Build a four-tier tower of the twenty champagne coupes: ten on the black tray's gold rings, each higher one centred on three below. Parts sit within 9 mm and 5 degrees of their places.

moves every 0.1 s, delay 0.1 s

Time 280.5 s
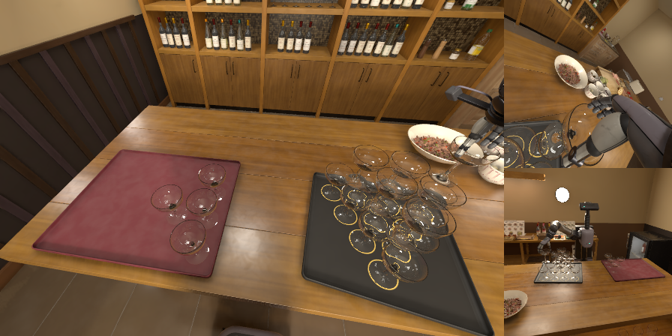C546 R631575336500600501592500540081t509493604i519587603m503589603r489588601e596537251

R492499493499507500500
hold
R498499499
hold
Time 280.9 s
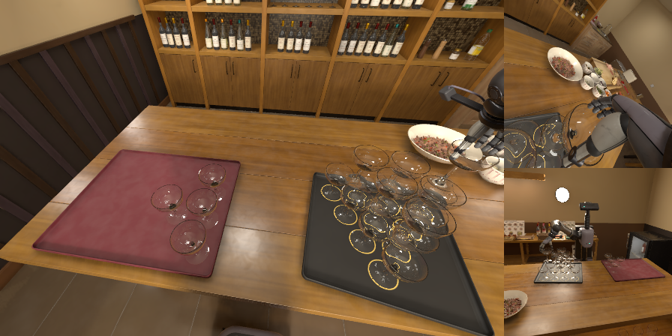C546 R629575334500600500595500532081t509493604i519587603m503589603r489588601e595536251

hold
R496506499500500499500
R494513498e506506496
R493520498
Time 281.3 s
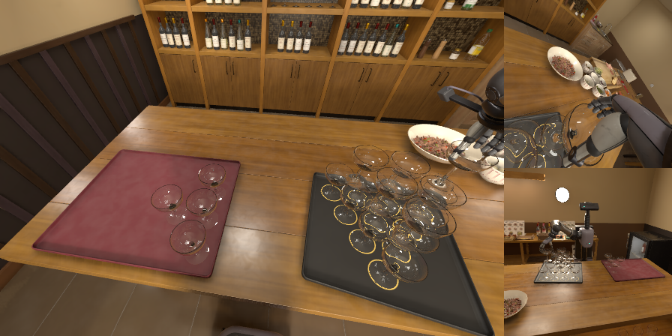C546 R628577334500600500595500532081t509493604i519587603m503589603r489587601e595536251

R494523498
R494524498
R493523498
R493520498
